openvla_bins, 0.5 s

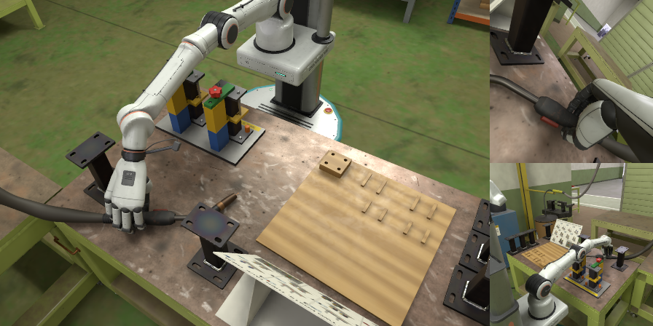R -304 163 1148, -5 66 75, -12 74 -66, 32, tips 21 40 176, 30 91 178, 5 96 178, -18 99 172, -39 90 155. Base. Camera 981, -5 -65 -76

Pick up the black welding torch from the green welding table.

148 116 130 130 131 102 33 127 128 129 128 127 128 128 128 128 128 127 128 128 128 128 128 128 128
